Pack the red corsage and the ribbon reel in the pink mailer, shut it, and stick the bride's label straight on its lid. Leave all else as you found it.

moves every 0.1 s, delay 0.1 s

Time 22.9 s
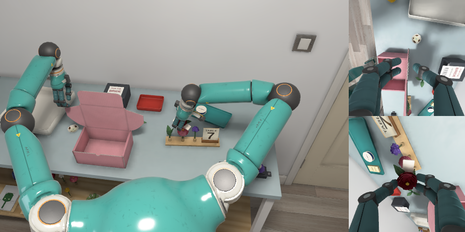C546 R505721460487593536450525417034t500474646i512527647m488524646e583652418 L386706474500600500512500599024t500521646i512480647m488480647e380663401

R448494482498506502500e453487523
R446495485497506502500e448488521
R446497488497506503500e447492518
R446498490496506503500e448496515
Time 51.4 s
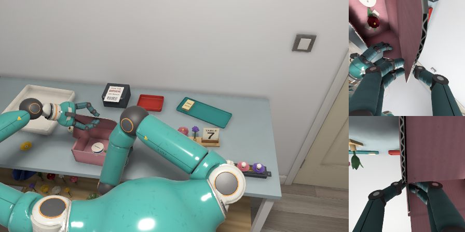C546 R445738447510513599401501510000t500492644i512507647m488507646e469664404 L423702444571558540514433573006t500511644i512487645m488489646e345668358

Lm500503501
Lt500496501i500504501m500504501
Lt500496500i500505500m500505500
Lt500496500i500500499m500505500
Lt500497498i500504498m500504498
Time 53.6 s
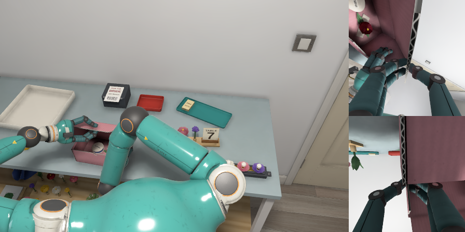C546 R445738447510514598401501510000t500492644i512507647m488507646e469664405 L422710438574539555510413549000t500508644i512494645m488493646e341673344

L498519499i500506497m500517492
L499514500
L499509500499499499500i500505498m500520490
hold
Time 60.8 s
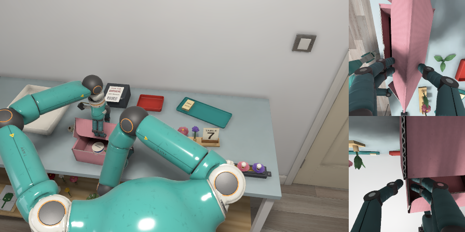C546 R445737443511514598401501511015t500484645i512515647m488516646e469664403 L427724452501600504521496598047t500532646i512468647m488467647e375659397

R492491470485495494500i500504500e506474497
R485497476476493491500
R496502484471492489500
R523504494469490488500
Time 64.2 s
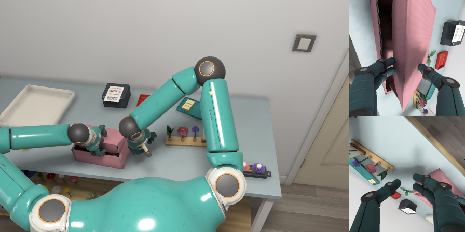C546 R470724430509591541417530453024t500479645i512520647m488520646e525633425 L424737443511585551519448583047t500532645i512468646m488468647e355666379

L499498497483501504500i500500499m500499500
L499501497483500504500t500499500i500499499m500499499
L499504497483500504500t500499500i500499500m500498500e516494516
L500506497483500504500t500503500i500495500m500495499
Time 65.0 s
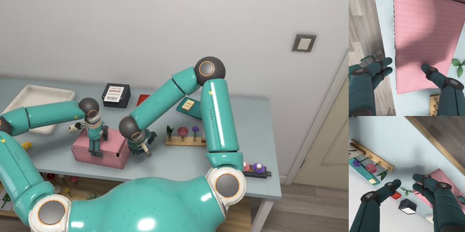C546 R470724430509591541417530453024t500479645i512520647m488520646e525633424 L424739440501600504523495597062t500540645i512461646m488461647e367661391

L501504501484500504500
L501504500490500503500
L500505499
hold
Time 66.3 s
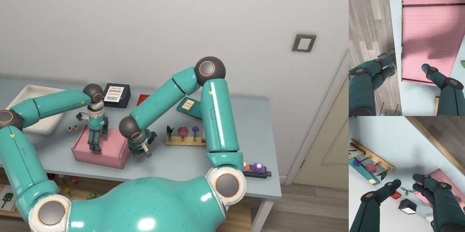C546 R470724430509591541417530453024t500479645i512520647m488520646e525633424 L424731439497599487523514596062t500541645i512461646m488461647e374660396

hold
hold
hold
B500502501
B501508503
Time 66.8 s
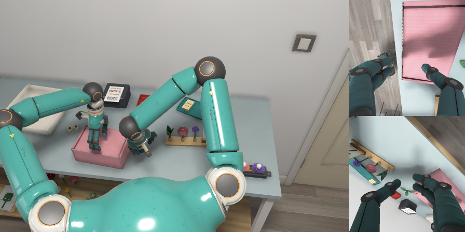C546 R470724430509591541417530453024t500479645i512520647m488520646e525633424 L424730439497599486523514596062t500540645i512461646m488461647e374660396

B501516507
L497501500 B502523510
B502528513
B502531513
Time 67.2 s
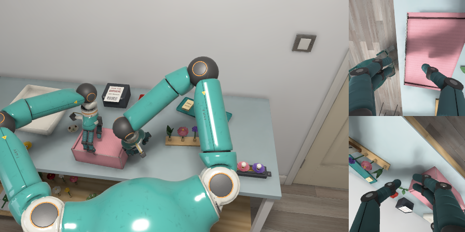C546 R463724429508591541417529452024t500479645i512520647m488520646e518633424 L416730438497599486521514597062t500540645i512461646m488461647e367660393

B502530513
B502526511
B502520509
B501513506
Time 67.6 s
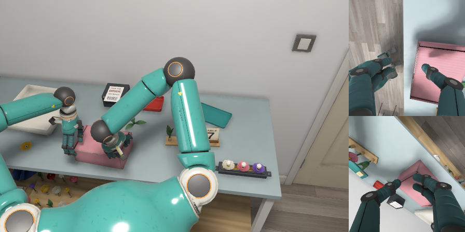C546 R446724426507591542419530449024t500479645i512520647m488520646e502633424 L399730433498599486517514598062t500540645i512461646m488461647e352660387

hold
hold
hold
hold
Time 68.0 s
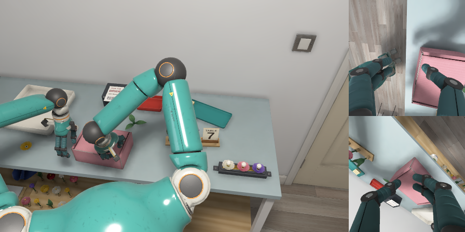C546 R442724425507591542420530448024t500479645i512520647m488520646e497633423 L394730431498599486516514598062t500540645i512461646m488461647e348660385

hold
hold
hold
R500500501i500499500 L500500501500498500500t500499500i500501500m500501500
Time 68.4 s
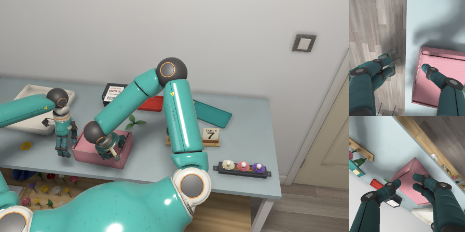C546 R442724426506591542420530448024t500479645i512520647m488520646e498633423 L395730431498599486516514598062t500540645i512461646m488461647e349660385

R498501507499498499500t500502500i500498500m500499500 L497498508501491501500t500491500i500509500m500509500
R496503515499495497500t500505499i500495499m500496499 L494496515502482501500t500488500i500512500m500512500
R493505529498490494500t500502500i500498500m500499500 L493494519502478501500t500488500i500512500m500512500
R491507541497486493500t500499500i500501500 L493495520502478501500t500488500i500512500m500512500
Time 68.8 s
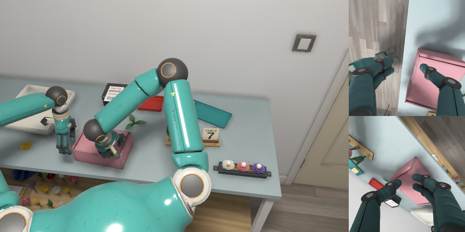C546 R441724429507591541422531445021t500481645i512518647m488519646e498634424 L394729435499599487503513599050t500534646i512467646m488467647e349659385

R490507548497484492500 L493495520502478501500t500498500i500501500m500502500
R490507551498483492500e500515509 L493495519502477502500t500493498i500504499m500505499
R489507552500484493500e495514507 L493494519502477502500t500496500i500505500m500504500
R489506551502484494500 L493494519502478501500t500494499i500504500m500505499
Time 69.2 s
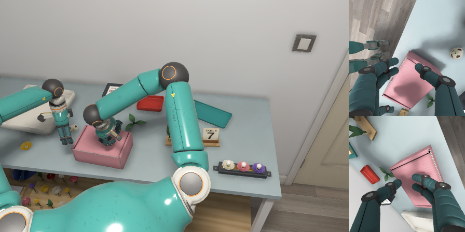C546 R437727448508592539440536428021t500480645i512519647m488518646e499641429 L390727443501599490469510595033t500525645i512475646m488475647e351659387

R490506551504485493500 L493494519503478501500t500499501i500501501m500502501
R489505551506485493500 L493494519503478502500t500498500i500501500m500502500
R487505551508486494500e484514503 L494495519502478502500t500493498i500505499m500505499
R485505551511487494500 L494495519502478501500t500500501i500502500m500501500
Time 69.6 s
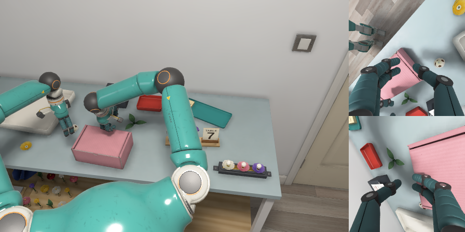C546 R433730471508589545461545419022t500480645i512519647m488518646e495649432 L387725452502600493440506580025t500521645i512478647m488479647e355659389

R483505549513488493500 L493495519502478501500t500502500e511497505
R480504548514489493500 L493493519503478502500t500504501
R478504545514490493500 L493494519503478502500
R477505539514492493500 L494496519502478501500
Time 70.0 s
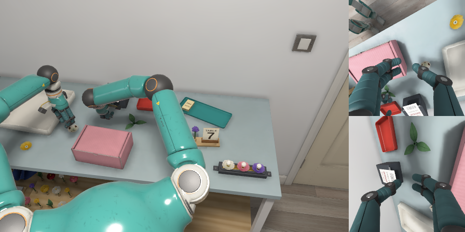C546 R426731493508579561481561423022t500480645i512519647m488518646e485656432 L384722460502600497417503556023t500520645i512480646m488481647e359658392

R482502527511495495500 L494495517502480501500
R488501515507497498500 L495496513502484501500
R494500507504498499500 L497497509501489501500
R496501504 L498498506501493501500
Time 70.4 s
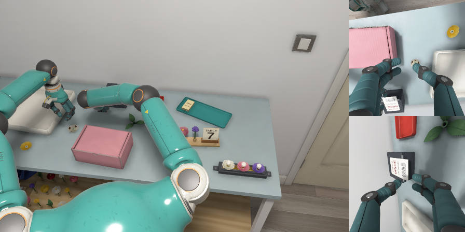C546 R419732506508568573492573432022t500480645i512519647m488518646e475666431 L381720467501600499404501529023t500521645i512480646m488481647e364659395

L499500503500496501500
L499500502500498500500
hold
hold
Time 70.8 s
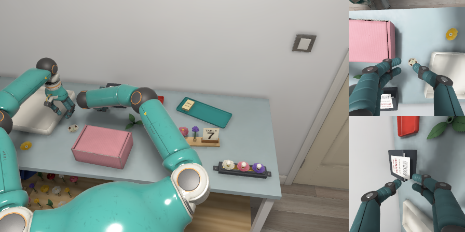C546 R418733507508567574493574433022t500480645i512519647m488518646e474667430 L381720469500600500402500522023t500521645i512480647m488481647e367660397

hold
R501507503507500499500
R502514506513501498500
R503518506516502498500
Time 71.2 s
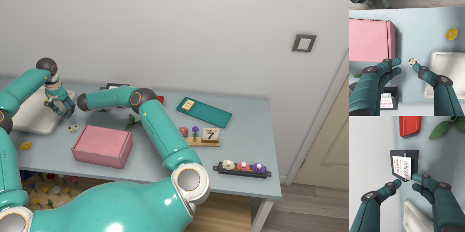C546 R419735508509562578493578438022t500480645i512519647m488518646e474668430 L381720469500600500402500522023t500521645i512480646m488481647e367660397

R503516506516502499500t500503500i500496500m500497500
R502516506516501499500t500504500i500495500m500496500e491525497
R502515509514501499500e493531498
R502512512509501499500i500498499e496527498
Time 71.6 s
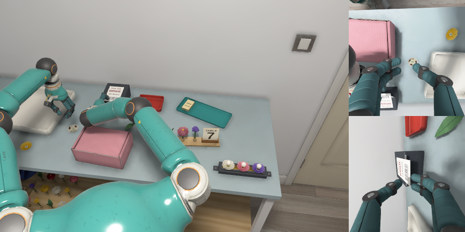C546 R420741511513542590494591458016t500483645i512516647m488516646e469676429 L381720469500600500402500522023t500521645i512480647m488481647e367660397

R502510515t500501500i500499500
R502508517t500502499i500498499m500498499
R502507517t500499500i500501500m500501500
R502505511t500502499i500498499m500498499
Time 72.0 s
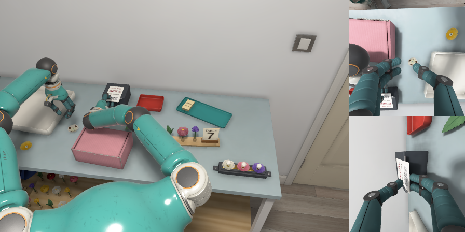C546 R421745518514537592495593463012t500484645i512514646m488514646e468687428 L381720469500600500402500522023t500521645i512480647m488481647e367660397

R501502504t500505498i500496499m500496499
Rt500508497i500494498m500494498
Rt500500501i500499501m500499501
Rt500500502i500498501m500499501 L500500500
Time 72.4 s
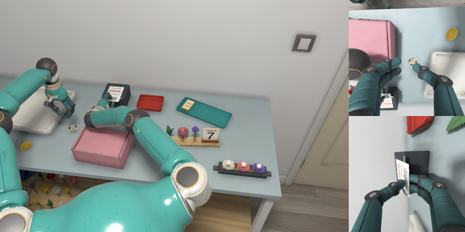C546 R422746520514537592495593463004t500489643i512510645m488510645e467690427 L381720469500600500402500522023t500521645i512480647m488481647e367660397

Rt500499503i500499502m500499502
Rt500502501i500497501m500497501
Rt500504500i500496500m500496500
Rt500505500i500495500m500495500
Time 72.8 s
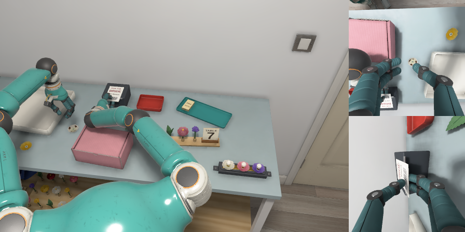C546 R422746520514537592495593463003t500489645i512509647m488509647e467690427 L381720469500600500402500522023t500521645i512480647m488481647e367660397

Rt500505500m500495500
Rt500501500i500499500m500499500
Rt500503498i500497498m500498499
Rt500506496i500494497m500496497
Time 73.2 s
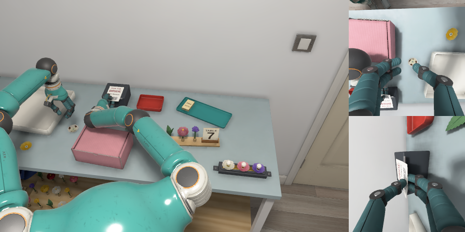C546 R422746520514537592495593463000t500491646i512507647m488507647e467690427 L381720469500600500402500522023t500521645i512480647m488481647e367660397

Rt500508496i500493497m500495497
R500499500i500494497
R500490500m500495498 L501500500
R500480500i500494497 L503499500
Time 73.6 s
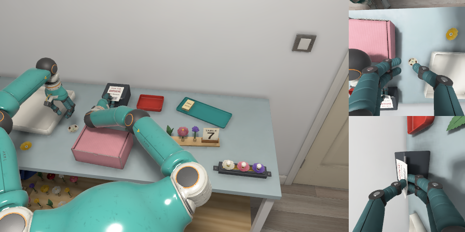C546 R422745520514537592495593463000t500492645i512506646m488506646e467690428 L381720469500600500402500522023t500521645i512480646m488481647e367660397

R500471499 L507498500
R500467499i500494498 L509498500
R501463500 L512498500
R503465497e508468502 L515498501
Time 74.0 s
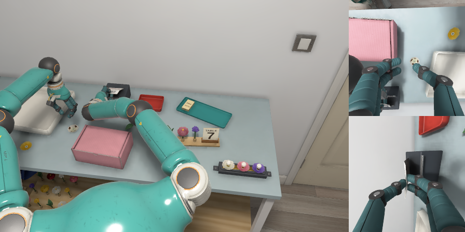C546 R422733520513537592494593463000t500492645i512505646m488506646e470681429 L384719469500600500402500522023t500521645i512480647m488481647e368659397

R514474484501501499500e515462503 L519498501
R525486469502502499500e522461504 L521497500
R530493459503502500500e523465503 L523497500
R528493454503502500500e519469500 L523496500
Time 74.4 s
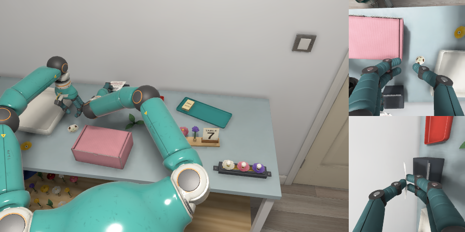C546 R429723511515536592495593465000t500492645i512505646m488506646e476665431 L392718469500600500402500522023t500521645i512480647m488481647e371659398

R524493451503502500500e515472497 L523498500
R521493450502502499500e511477496 L523499500
R519490450502502499500e507478494 L524497500
R517490449e502481493 L524497498
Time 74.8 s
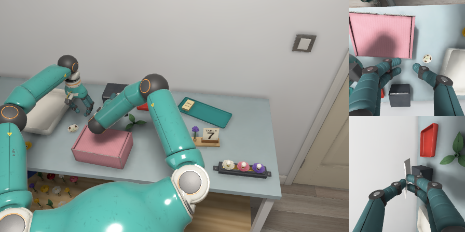C546 R439720490517532593495595469000t500492645i512505646m488506646e483653430 L402717470500600500402500522023t500521645i512480647m488481647e377658400

R513492447501502500500e497484492 L523499497
R509491447 L523498498
R504493446500502500500 L523499497
R500495446499502500500e479489484 L523501496
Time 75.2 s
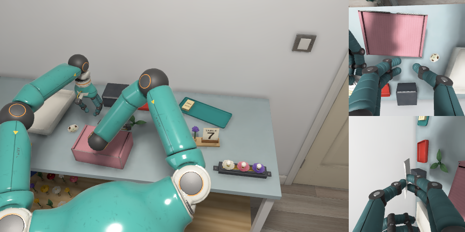C546 R444716467518531593494595470000t500492645i512505646m488506646e483645427 L412716469500600500402500522023t500521645i512480647m488481647e383656401

R492497448e467484474 L521501495
R483501451498501500500e460486467 L519504493
R470507462498502501500e459498471 L515504494501500500500
R462517475497502501500 L510512494
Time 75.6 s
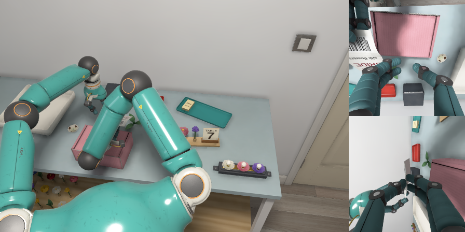C546 R439715446519533593493595468000t500492645i512505646m488506646e471640417 L421717467500600500402500522023t500521645i512480647m488481647e386656402

R458522493497501500500 L505512497
R460522507497500500500 L502510499
R470517511 L501507500
R483510509499499501500 L500504500
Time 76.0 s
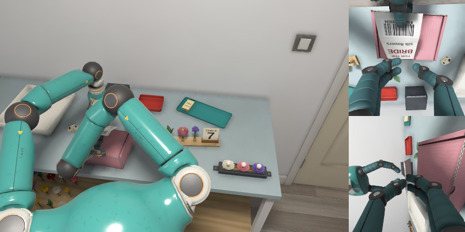C546 R422724444521536591492593464000t500492645i512505646m488506646e458649412 L423722465500600500402500522023t500521645i512480647m488481647e386657402

R492505505
hold
R499501501499500500500
hold
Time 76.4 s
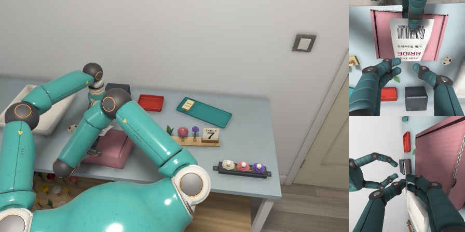C546 R418726446520537591492593464000t500492645i512505646m488506646e456652411 L423722465500600500402500522023t500521645i512480647m488481647e386658402

R501500500
hold
R500501499 L500501500
R499506498500501500500 L499507498
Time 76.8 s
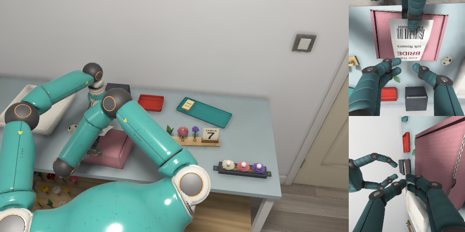C546 R419726446520538590492593463000t500492645i512505646m488506646e456652412 L423722465500600500402500522023t500521645i512480647m488481647e385658402

R499512497500502499500 L498513497
R500514497500502499500 L498515497500501500500
R500513498 L498515497
R500513498 L499516498
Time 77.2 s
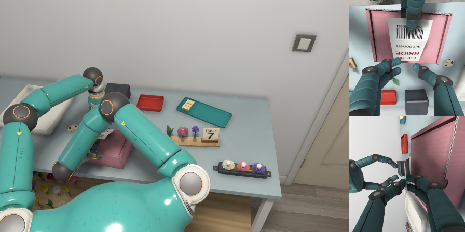C546 R418730444523538590492593463000t500492645i512505646m488506646e454656411 L423727464500600500403500523023t500521645i512480647m488481647e384659402

R500512498 L499517499
R500507499 L499518499
R500503500 L499518499
L500517499
